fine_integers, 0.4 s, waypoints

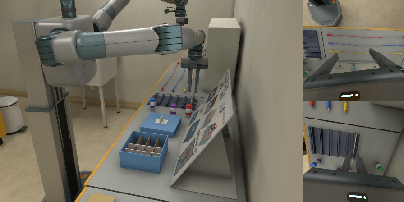R 628 56 87, 0 -1 -100, 98 -18 0, 18. L 561 448 242, 0 0 -100, 0 100 0, 128. Base. Camera 520 -1123 539, -8 91 -40, 100 8 -1
62814,5598,8661,24070,20109,-138,1834,56059,44794,24218,13,-31402,20,12800,0,0,0

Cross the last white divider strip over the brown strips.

62882,5493,4689,24089,20153,32,1834,56048,44814,24205,13,-31400,12,12800,3,-12,4
